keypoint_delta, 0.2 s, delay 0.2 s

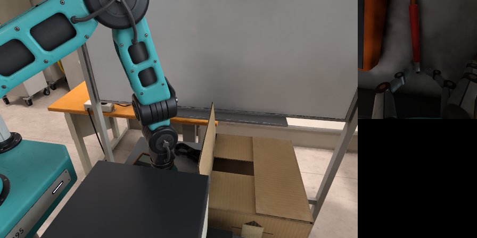R -59 554 456, 0 100 0, 100 0 3, 29, tips 0 -23 121, 19 86 108, 0 21 123, -19 86 108. Camera 1270, -2 53 85, 100 4 0

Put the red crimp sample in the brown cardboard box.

R500509500495501500504501500t500500500i500501500m500500500r500501500
